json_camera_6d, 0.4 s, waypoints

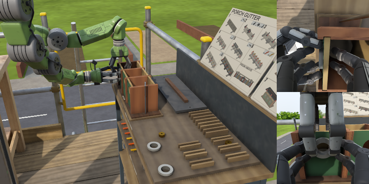R -111 -102 1526, 97 -12 20, 23 41 -88, 54, tips 18 -35 146, 18 35 146, -18 36 146, -18 -35 146. L -97 -112 1525, 3 90 43, 97 -12 20, 35, tips 18 25 146, 18 -26 147, -18 -26 147, -18 24 146. Base. Camera 685, -2 -90 -43
{"right": {"position": [-0.111, -0.102, 1.526], "rotation": [-0.022, -0.903, -0.428, 0.228, 0.413, -0.882], "gripper": 0.054, "thumb": [0.018, -0.035, 0.146], "index": [0.018, 0.035, 0.146], "middle": [-0.018, 0.036, 0.146], "ring": [-0.018, -0.035, 0.146]}, "left": {"position": [-0.097, -0.112, 1.525], "rotation": [-0.235, -0.411, 0.881, 0.972, -0.123, 0.201], "gripper": 0.035, "thumb": [0.018, 0.025, 0.146], "index": [0.018, -0.026, 0.147], "middle": [-0.018, -0.026, 0.147], "ring": [-0.018, 0.024, 0.146]}, "base": [0.000, 0.000, 0.000]}

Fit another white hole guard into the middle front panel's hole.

{"right": {"position": [-0.141, -0.093, 1.509], "rotation": [-0.023, -0.903, -0.429, 0.228, 0.413, -0.882], "gripper": 0.055, "thumb": [0.018, -0.036, 0.146], "index": [0.018, 0.036, 0.146], "middle": [-0.018, 0.036, 0.146], "ring": [-0.018, -0.036, 0.146]}, "left": {"position": [-0.103, -0.143, 1.510], "rotation": [-0.235, -0.411, 0.881, 0.972, -0.123, 0.202], "gripper": 0.034, "thumb": [0.018, 0.025, 0.146], "index": [0.018, -0.025, 0.147], "middle": [-0.018, -0.025, 0.147], "ring": [-0.018, 0.025, 0.146]}, "base": [0.000, 0.000, 0.000]}
